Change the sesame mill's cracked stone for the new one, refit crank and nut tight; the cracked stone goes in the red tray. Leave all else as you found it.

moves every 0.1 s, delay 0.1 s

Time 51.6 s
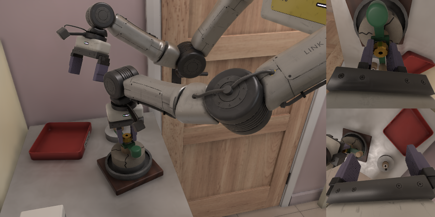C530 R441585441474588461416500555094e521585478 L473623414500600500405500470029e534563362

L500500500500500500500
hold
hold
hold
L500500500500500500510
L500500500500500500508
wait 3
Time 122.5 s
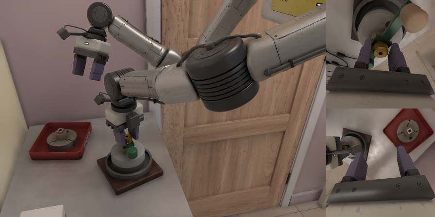C530 R441585442475588460416500555062e524585460 L473624414500600500566500575036e525547359

L500500499500443500500
L500500500500442500500
L500500500500442500500
L501500500500442500500
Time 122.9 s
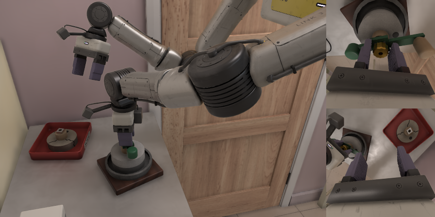C530 R441585442475588460416500555062e524585460 L473624414500600500490500600036e526549358

L500500499500442500500
L500500500500443500500
L500500501500443500500
L500500500500442500500
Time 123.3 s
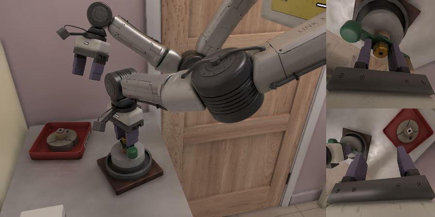C530 R441585442475588460416500555062e524585460 L473624414500600500421500561036e528552358

L500500500500443500500
L500500500500448500500
L500500500500455500487
L500500500500471500500
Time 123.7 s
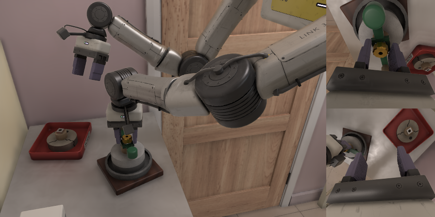C530 R441585442475588460416500555062e524585460 L473624414500600500401500489036e529555359

L500500500
L500500500500513500500
L500500501500534500500
L500500500500548500500
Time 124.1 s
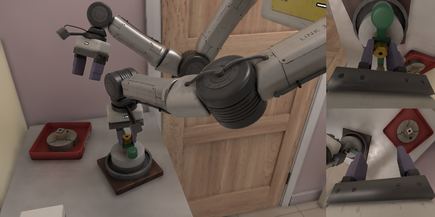C530 R441585442475588460416500555062e524585460 L473624414500600500401500485028e530556359

L500500501500555500495
L500500500500557500500
L500500501500558500500
L500500500500558500500
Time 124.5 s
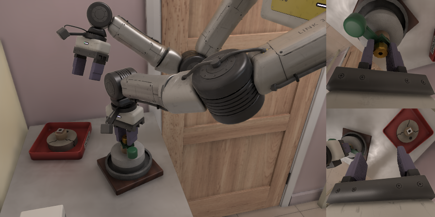C530 R441585442475588460416500555062e524585460 L473624414500600500418500558028e528553359

L500500500500558500500
L501500500500558500500
L501500500500558500500
L501500500500558500500
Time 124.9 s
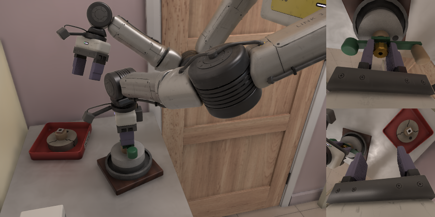C530 R441585442475588460416500555062e524585460 L473624414500600500487500599028e526550358

L501500500500558500500
L501500500500558500500
L501500500500558500500
L501500500500558500500
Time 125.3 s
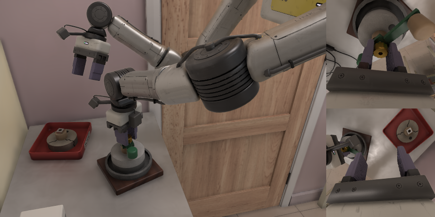C530 R441585442475588461416500555062e524585460 L473624414500600500564500577028e525547359

L501500499500558500500
L500500499500558500500
L500500499500558500500
L500500499500558500500
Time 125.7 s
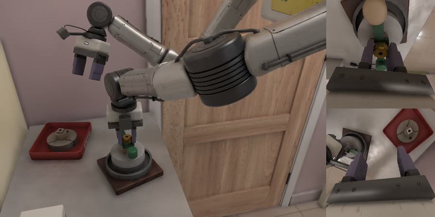C530 R441585442475588461416500555062e524585460 L473624414500600500600500505028e524545359

L500500499500558500500
L500500499500558500500
L500500499500558500500
L500500499500557500500
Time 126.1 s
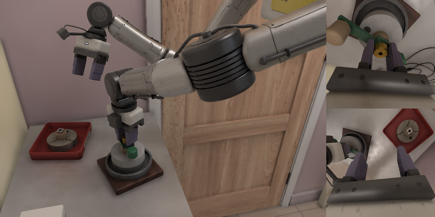C530 R441585442475588461416500555062e524585460 L473624414500600500571500430028e523543359

L500500499500558500500
L500500500500558500500
L500500500500557500500
L499500500500553500500
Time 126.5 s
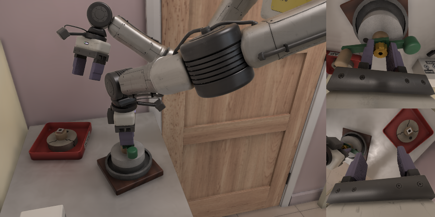C530 R441585442475588460416500555062e524585460 L473624414500600500497500400028e522542360

L499500500500545500510
L500500500500527500509
L500500500500511500500
hold
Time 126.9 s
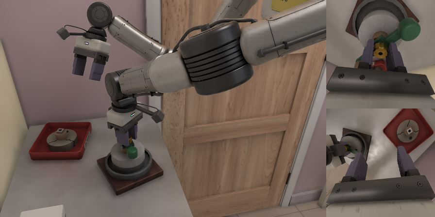C530 R441585442475588460416500555062e524585460 L473624414500600500447500415031e522541360

hold
hold
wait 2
L500500500500483500500
L500500500500466500500
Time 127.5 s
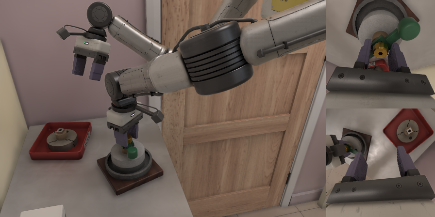C530 R441585442475588460416500555062e524585460 L473624414500600500448500414037e522541360

L500500500500454500500
L500500500500449500500
L500500500500446500500
L500500500500445500500
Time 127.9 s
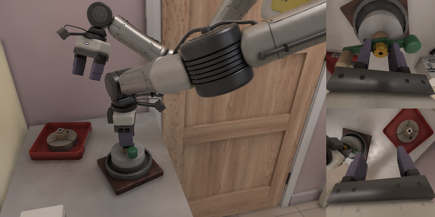C530 R441585442475588460416500555062e524585460 L473624414500600500512500401037e522541360

L500500500500445500500
L500501500500446500500
L500501500500446500500
L500500500500445500500
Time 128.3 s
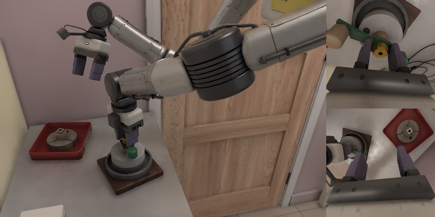C530 R441585442475588460416500555062e524585460 L473624414500600500578500438037e523543360

L500499500500445500500
L500500500500446500500
L500500500500446500500
L500500500500445500500
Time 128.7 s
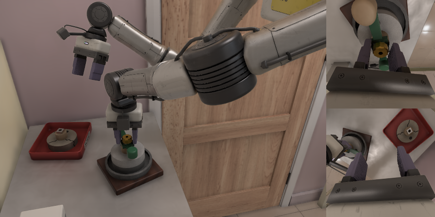C530 R441585442475588460416500555062e524585460 L473624414500600500599500510037e523544359

L500500500500445500500
L500500500500446500500e504508499
L500500500500446500500
L500500500500446500500
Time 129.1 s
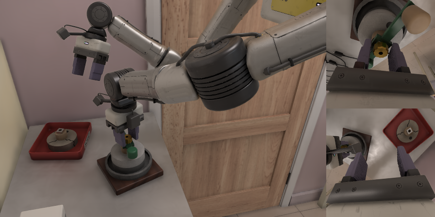C530 R441585442475588460416500555062e524585460 L473624414500600500563499577037e524547359

L500500500500446500500
L500500500500445500500
L500501500500445500500
L500501500499445500500
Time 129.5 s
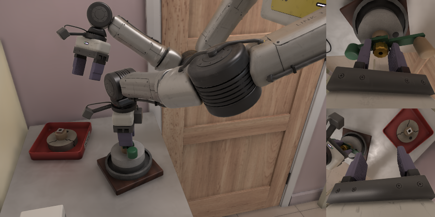C530 R441585442475588460416500555062e524585460 L473624414500600501491499600037e526549358

L500500500499446500500
L500500500500446500500
L500500500500445500500
L500500499500446500500
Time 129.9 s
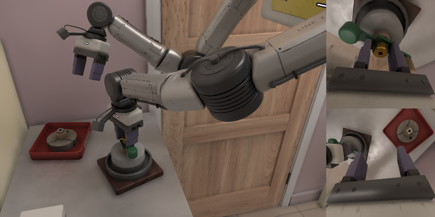C530 R441585442475588460416500555062e524585460 L473624414500600500424500565037e527552359

L500500501500449500500
L500500500500454500500
L500500500500471500500
hold
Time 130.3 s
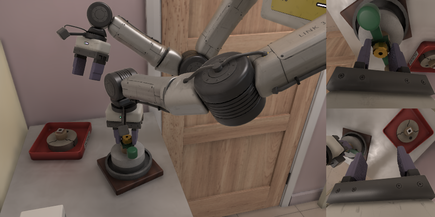C530 R441585442475588460416500555062e524585460 L473624414500600500400500502037e529555359

hold
L500500500500500500485
hold
hold
hold
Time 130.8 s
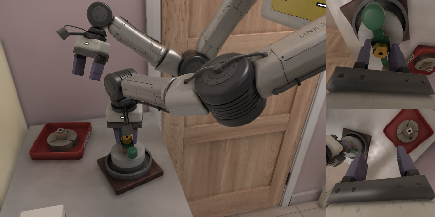C530 R441585442475588460416500555062e524585460 L473624414500600500400500498036e529555359

hold
hold
hold
L500500500500500500493
L500500500500500500504
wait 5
L500500500500516500500
L500500500500533500500
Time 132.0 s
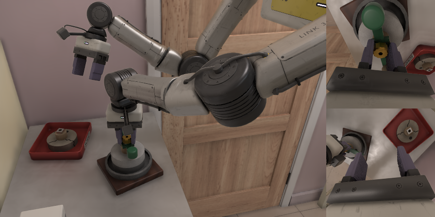C530 R441585442475588460416500555062e524585460 L473624414500600500400500498028e529555359

L500500500500544500500
L500500500500548500500
L500500500500551500500
L500500500500552500500
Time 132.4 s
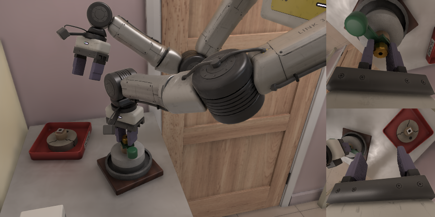C530 R441585442475588460416500555062e524585460 L473624414500600500414500552028e528553359

L500500500500552500500
L500500500500552500500
L501500500500552500500
L501500500500552500500
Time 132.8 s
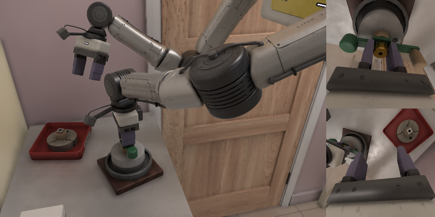C530 R441585442475588460416500555062e524585460 L473624414500600500471500596028e526550359

L501500500500552500500
L501500500500552500500
L501500500500553500500
L501500500500551500500
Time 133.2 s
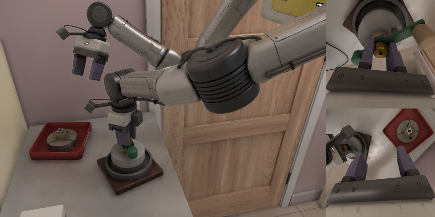C530 R441585442475588461416500555062e524585460 L473624414500600500544500590028e525548359

L500500500500548500500
L500500500500542500500
L500500500500534500500
L501500500500526500500
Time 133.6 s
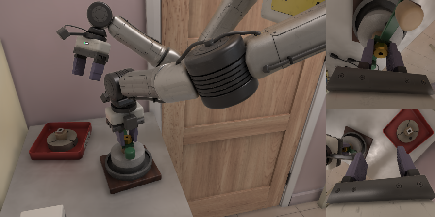C530 R441585442475588460416500555062e524585460 L473624414500600500590500545028e524546359

L501500500500517500500
L500500500500499500500
hold
hold
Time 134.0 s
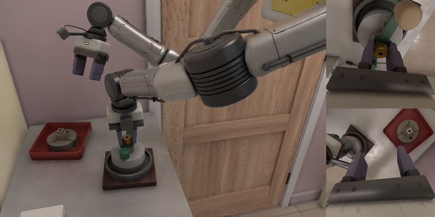C530 R441585442475588460416500555062e524585460 L473624414500600500597500525028e524545359

hold
hold
L500500500500511500500
L500500500500523500500
L500500500500526500500
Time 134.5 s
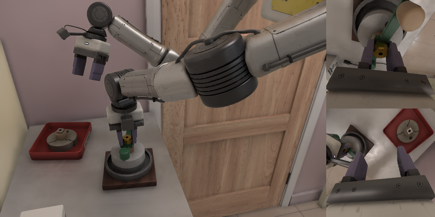C530 R441585442475588460416500555062e524585460 L473624414500600500597500523028e524545359

L500500501500525500500
L500500501500520500500
L500500501500516500500
L500500500500510500500
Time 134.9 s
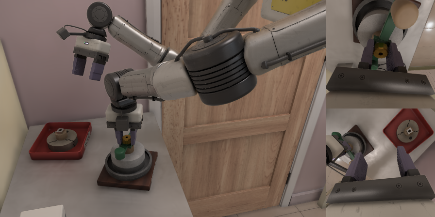C530 R441585442475588460416500555062e524585460 L473624414500600500600500492028e523544359

hold
hold
R503504504500500500524 L500500500500502500507
R506509509
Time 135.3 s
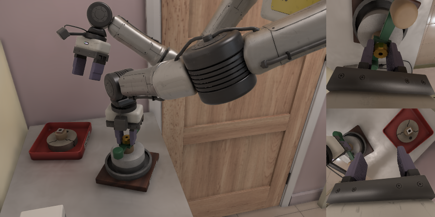C530 R441585442475588460416500555062e524585460 L473624414500600500599500485028e523544359

R512517518500501500500
R517524525
R523530530
R527532531500499500500
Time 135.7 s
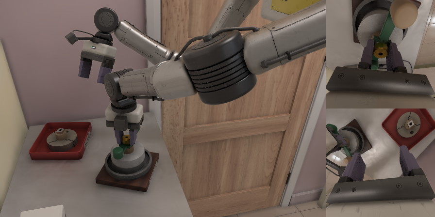C530 R445592448474588461417500555076e530589464 L473624414500600500599500485028e523544359

R533532528501497500500
R538531523501495500500
R542530518501492500500e544512519
R545528513500490499500
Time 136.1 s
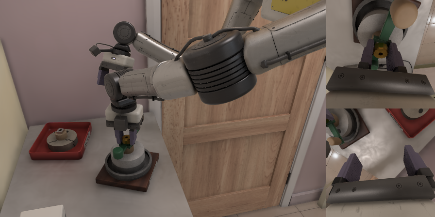C530 R458605460476589460415500552086e545595471 L473624414500600500599500484028e523544359

R547526510500488499500
R548525508500488500500
R549525507500488500500
R549526504499488500500
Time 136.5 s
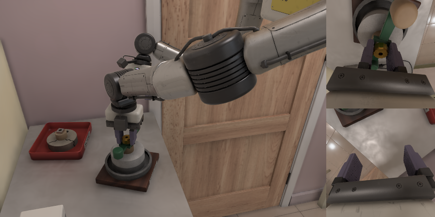C530 R477616465482589458408500538086e564598477 L473624414500600500599500484028e523544359

R546526495499488500500
R543527485500489500500
R534525471500492500500
R526523460499494500500
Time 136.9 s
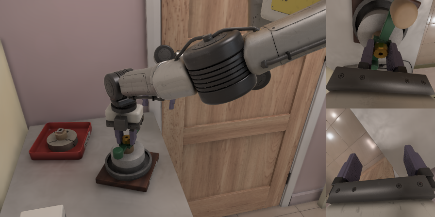C530 R496627463489588455402500522086e582597480 L473624414500600500599500484028e523544359

R517519453
R512517450500498500500e510498476
R509516449
R509516449500498499500e504498478
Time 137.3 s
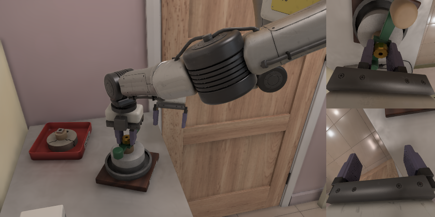C530 R505635445492588453401500516086e590596471 L473624414500600500599500484028e523544360

R509515450e501499488
R508516453500498500500e500499491 L500500500500501500500
R505518466e498499491
R501520478
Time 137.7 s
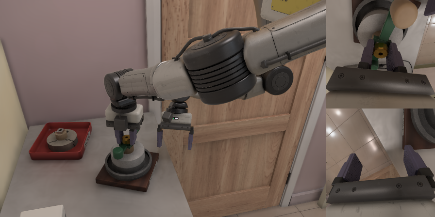C530 R509642425494588454401500514086e591596464 L473624414500600500599500484028e523544359

R498518492
R498513498
R499507501
hold
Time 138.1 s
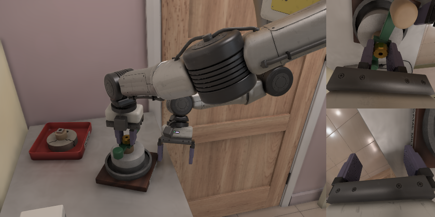C530 R509649419494588453401500513086e590596462 L473624414500600500599500484028e523544360

hold
hold
R498500500
R497500501
R497500503500498500500
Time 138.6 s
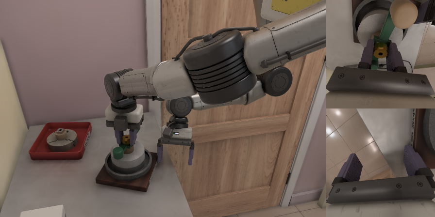C530 R508650419494588453401500513086e589596462 L473624414500600500599500484028e523544360

R498500506500496500500
R497500510500494500500
R495500513500493500500
R493500516501492500500 L500500500500497500500
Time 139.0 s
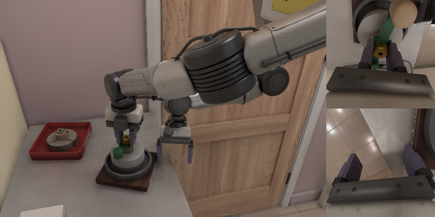C530 R508650421497588453400500506086e588596464 L473624414500600500599500485029e523544360

R493500516501491500500 L501500500500493500500
R492500517500490501500 L501500500500491500500
R491500517500490501500 L502500500500490499500
R490500517501490500500 L502500500500489499500
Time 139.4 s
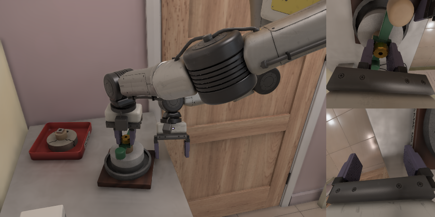C530 R506650426504588453400500492086e583597470 L472624414500600500600500496029e524544360

R489500516501490500500 L502500500500489500500
R489500516500490500500 L502500500500489500500
R488500516500490500500 L502500501500489499500
R488500515500490500500 L502500501500488499500
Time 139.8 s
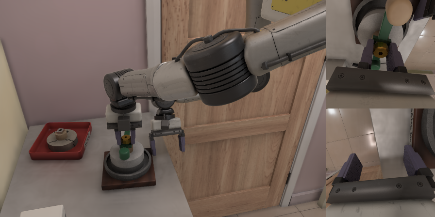C530 R503650432511588454403500477086e576598476 L472624414500600500599500514029e524545360

R487500514501490501500 L502500501500488500500
R487500512501490501500 L502500501500489500500
R487500512500490500500 L502500501500490499500
R488500511500491500500 L502500502500491499500
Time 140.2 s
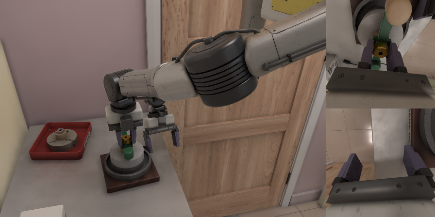C530 R499650437518588456407500463086e569598481 L472624414500600500595500531029e524545359

R488500509500492500500 L502500502500492500500
R490500507500494500500 L502500501500494500500
R491500505500495500500 L502500501500495499500
R494500504 L502500502
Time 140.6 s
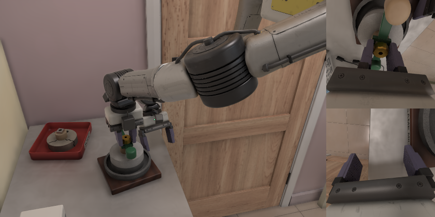C530 R496650440523588458412500452086e563597484 L472624414500600500591500542029e524546359

R496500502
hold
hold
R502499503 L501500501500501500515
R507496506501502501500 L500499501
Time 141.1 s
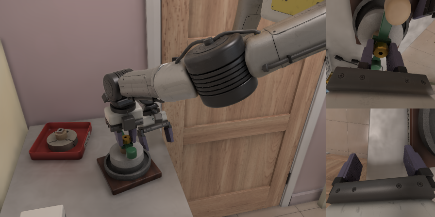C530 R495650440524588459413500451086e561597485 L472624414500600500590500544029e524546360

R512492509502507500500 L500495500
R514488510502513500500 L500487500500501500531
R514486509501517501500 L499476499
R513485509501518501500 L501467499501499500500
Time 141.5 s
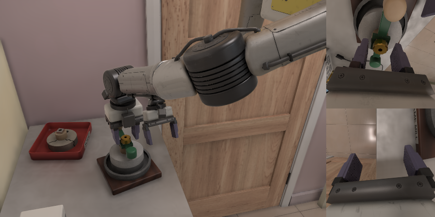C530 R500646444518589458407500462086e568597486 L472621414500600500590500543051e523544358

R513484509501519500500 L507466495502496504500
R512483509501519500500 L514470490503492508500
R513484510500519500500 L519480486505489510500
R513484511499519500500 L521487486506488510500
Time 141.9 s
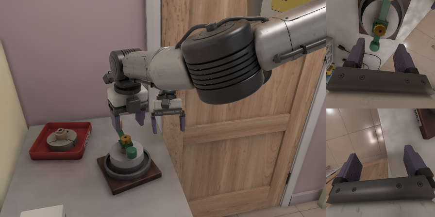C530 R505639448505590456401500488086e581597485 L476608411492600503586506550060e522537347

R513485510499518500500e528495494 L521492485506488510500
R512485508498517500500 L521492486507488511500
R509489506498513500500 L521492485508488511500
R505493504499508500500 L521492486508488510500
